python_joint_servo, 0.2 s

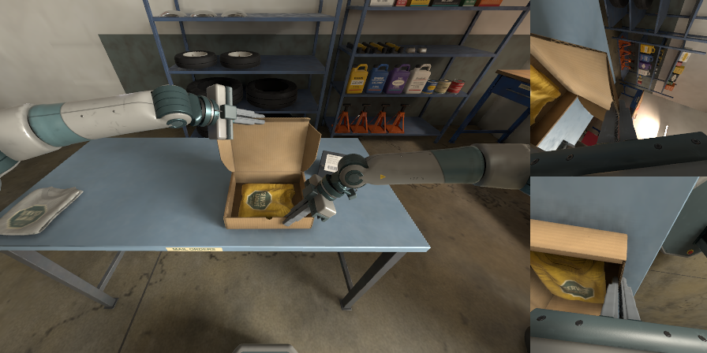R joints 92 45 -109 120 -85 40 -22, 507 -72 48, 0 57 -82, -100 -1 0, 4. L joints 96 43 -89 115 56 -34 159, 699 18 304, 60 -69 -40, 55 0 83, 4. Torso joints 643. Base. Head 0 42. Camera 138 0 575, 74 0 -67, 0 -100 0
right.servo_j([1.608, 0.793, -1.909, 2.098, -1.489, 0.705, -0.385])
right.gripper.move(0.004)
left.servo_j([1.671, 0.747, -1.560, 2.004, 0.971, -0.599, 2.772])
left.gripper.move(0.004)
torso.move(0.643)
base.move(0.000, 0.000, 0.000)
head.move(0.001, 0.733)

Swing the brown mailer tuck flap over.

right.servo_j([1.610, 0.793, -1.910, 2.099, -1.486, 0.705, -0.385])
right.gripper.move(0.007)
left.servo_j([1.485, 0.760, -1.420, 2.072, 0.656, -0.634, 2.794])
left.gripper.move(0.006)
torso.move(0.642)
